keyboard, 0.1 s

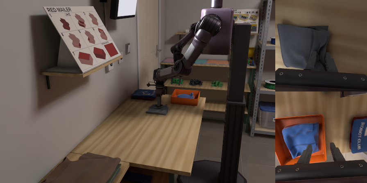R 291 585 1942, -8 100 3, -95 -9 31, 49. L 147 700 1787, -5 99 -16, 27 17 95, 24. Base. Camera 1512, -1 32 95, 100 2 0

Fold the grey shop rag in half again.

L> d1 r2 w5 i1 z3
